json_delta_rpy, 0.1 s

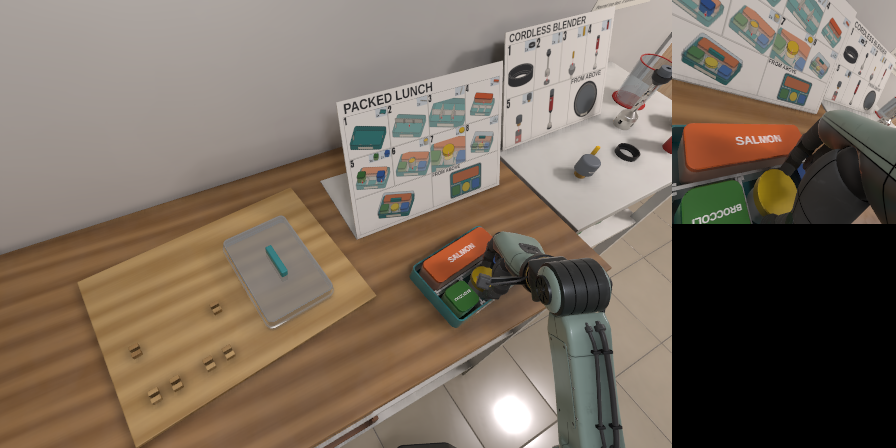R 493 27 938, 5 -1 -100, 96 -27 5, 30, tips 19 22 148, 21 88 150, 8 54 76, -13 51 68. Camera 142 408 1605, 58 -10 -80, -7 -99 8

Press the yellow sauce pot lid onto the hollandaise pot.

{"arm": {"grip": 0.13}}
